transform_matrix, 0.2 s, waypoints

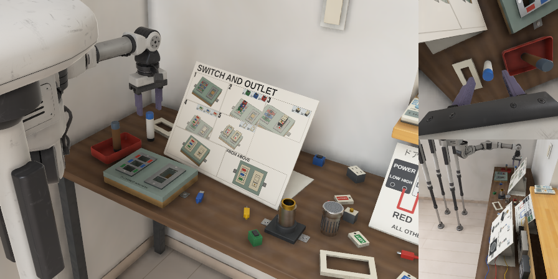R 857 254 815, -1 1 -100, -96 28 1, 60. Base. Camera -171 -617 1459, 74 46 -49, 54 -84 2
matrix: -0.277 -0.961 -0.006 0.857 -0.961 0.277 0.007 0.254 -0.005 0.008 -1.000 0.815; gripper: 0.060
base: 0.000 0.000 0.000

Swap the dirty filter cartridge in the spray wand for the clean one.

matrix: -0.278 -0.961 -0.006 0.857 -0.961 0.278 0.007 0.253 -0.005 0.008 -1.000 0.786
